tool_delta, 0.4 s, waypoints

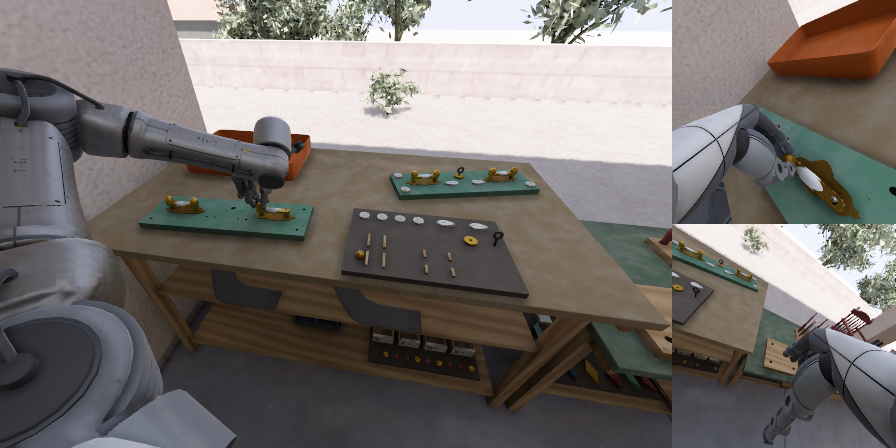R 613 228 83, 0 100 0, 49 0 87, 104, tips 9 -10 133, 25 112 135, 7 113 135, -11 113 131. L -214 416 612, 0 100 0, 83 0 -55, 12, tips 16 -36 134, 26 -64 135, 7 -65 135, -11 -44 66. Base. Head 29 39. Camera 482, 0 63 78, 100 0 0

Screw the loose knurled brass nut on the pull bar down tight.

R500500500 L500499500500500566488t501485495i498506498m499506497r500499496 B500500500 E499500
